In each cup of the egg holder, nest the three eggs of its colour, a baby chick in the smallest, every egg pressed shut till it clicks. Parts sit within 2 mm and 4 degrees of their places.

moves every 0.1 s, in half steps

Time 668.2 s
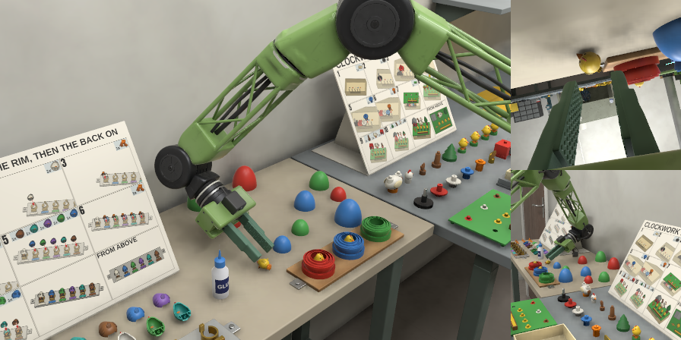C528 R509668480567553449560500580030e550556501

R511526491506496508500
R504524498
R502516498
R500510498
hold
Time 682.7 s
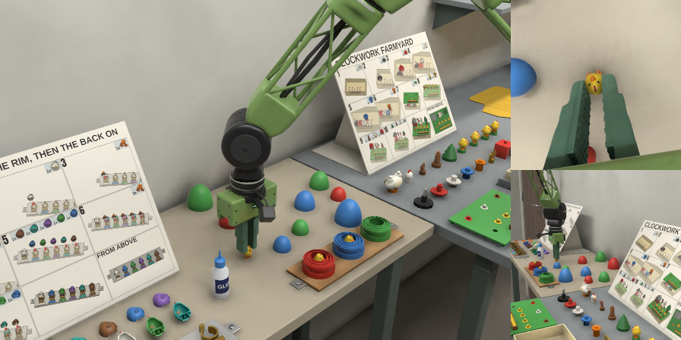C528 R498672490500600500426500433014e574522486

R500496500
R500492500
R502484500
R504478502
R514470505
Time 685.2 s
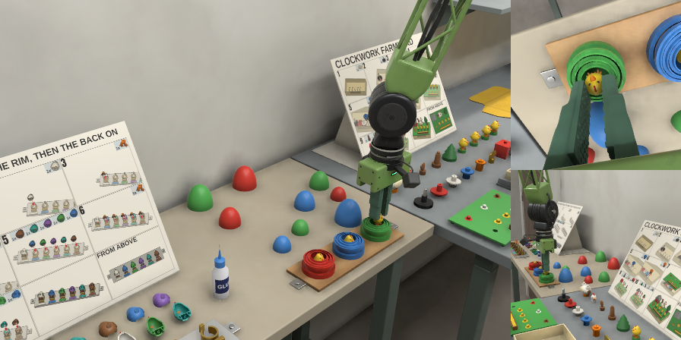C528 R565665509500600500425500434014e609494499

R498518500
R500510500
R500508500
hold
hold
hold
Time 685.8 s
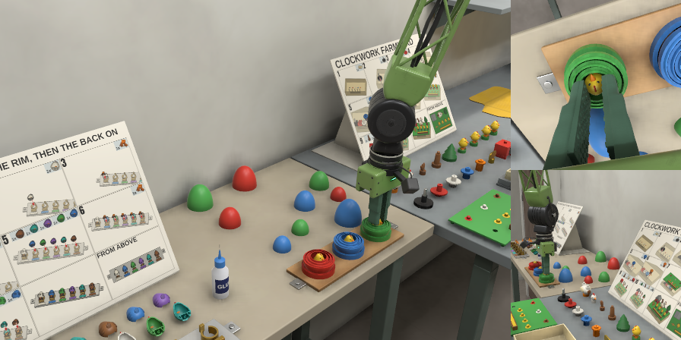C528 R565667509500600500425500434014e606496500

hold
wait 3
R500502500502500502500
hold
R500502500
hold
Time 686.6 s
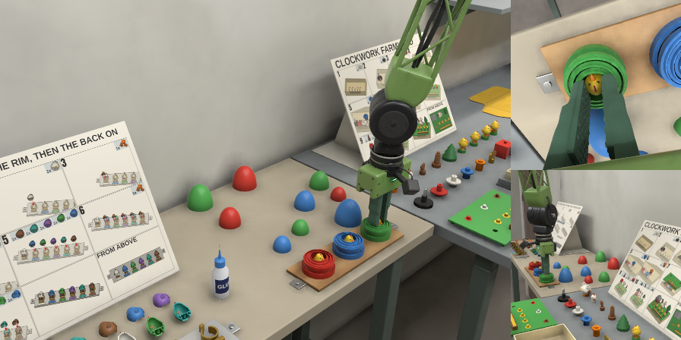C528 R565668509499600501425500434014e606496500

R500502500
hold
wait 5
R500500500500500500504
hold
R500498500
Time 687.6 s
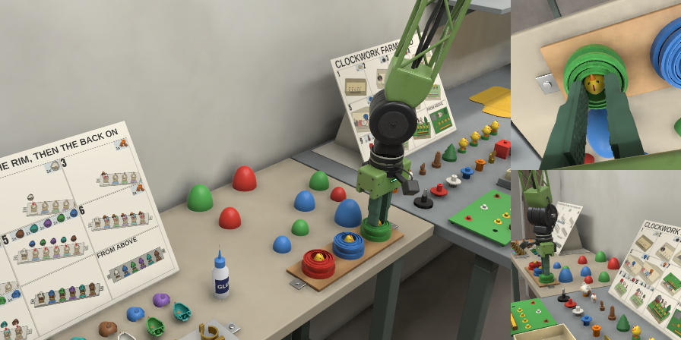C528 R565668509499600501425500434018e605496500

R500494500
R500488500
R500480500
R500476500
R500478500
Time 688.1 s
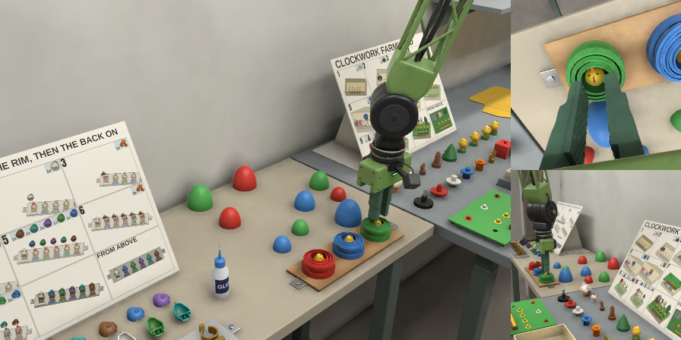C528 R565665509499600501425500434018e609494499

R500484500
hold
hold
hold
R498498504500504500532
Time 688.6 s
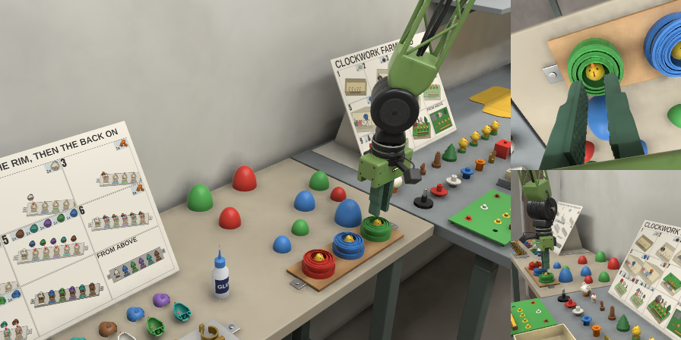C528 R565662509499600501425500434018e611493499

R497494510500510500500
R495494518500518500500
R494494524500526500500
R490496533500532500500
R486496537500534500500
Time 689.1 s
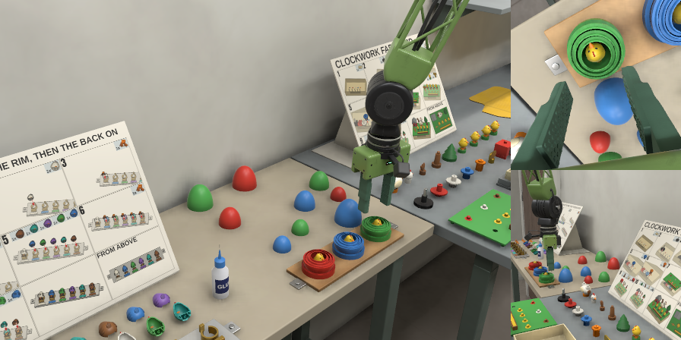C528 R563660515499600501413500450050e612493502

R486498539500536500500
R486500539500538500500
R487498541498538500500
R487498541498538500500
R489500541500536500500
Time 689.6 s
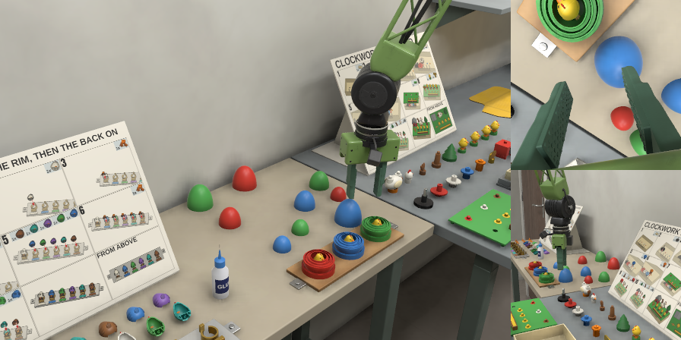C528 R559660526500600500401500484050e611494509

R486500539500536500500
R486500539500538500500
R487500541500538500500
R486504539500536500500
R488504539500536500500
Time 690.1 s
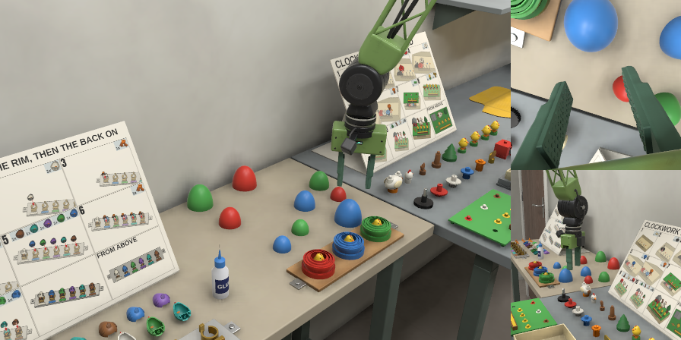C528 R556660536500600500401500516050e610497515

R486504539500538500500
R486506539500538500500
R486508539500536500500
R488512537500536500500
R492514529500532500500
